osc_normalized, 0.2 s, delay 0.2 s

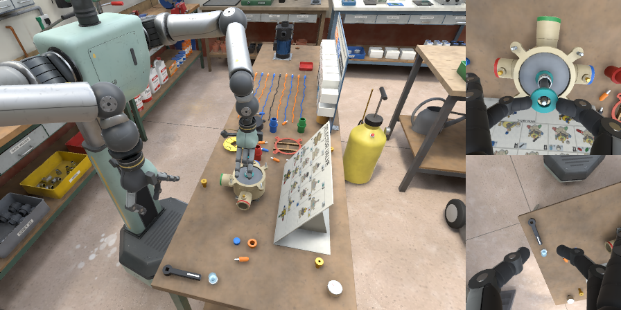R 453 -300 291, 1 1 -100, -1 100 1, 36, tips 0 -28 145, 23 99 133, 0 26 147, -23 101 131. L 573 81 184, 0 -1 -100, -25 97 -1, 28, tips 0 25 129, 23 -90 139, 0 -21 131, -23 -87 141. Base. Camera 903 -589 857, -38 65 -65, 88 47 -5

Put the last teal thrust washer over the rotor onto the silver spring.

[0.000, 0.000, 0.000, 0.000, 0.000, 0.000, 0.43, 0.000, 0.000, 0.000, 0.000, 0.000, 0.000, 0.000, 0.000, 0.000, 0.000, 0.000, 0.000, -0.002, -0.003, -0.035, 0.000, 0.000, 0.000, 0.78, 0.000, 0.000, 0.000, 0.000, 0.000, 0.000, 0.000, 0.000, 0.000, 0.000, 0.000, 0.000, 0.000, 0.000, 0.000]
